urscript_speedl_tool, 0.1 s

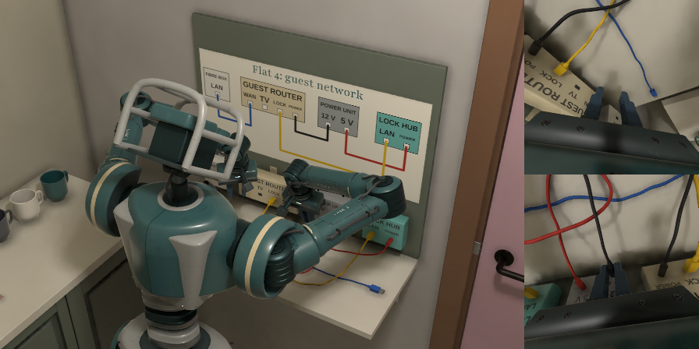R 108 1200 1528, 17 95 26, -86 1 51, 11. L -98 1156 1604, -5 95 31, -99 0 -16, 30. Base. Camera 1284, -1 56 83, 100 2 0

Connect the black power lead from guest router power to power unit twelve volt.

speedl(in_tool([-0.010, -0.019, 0.003, -0.02, 0.08, 0.00]), a=5) # right
rq_move(254) # right
speedl(in_tool([0.000, 0.000, 0.000, 0.00, 0.00, 0.00]), a=5) # left
rq_move(186) # left
set_base([0.000, 0.000, 0.00])
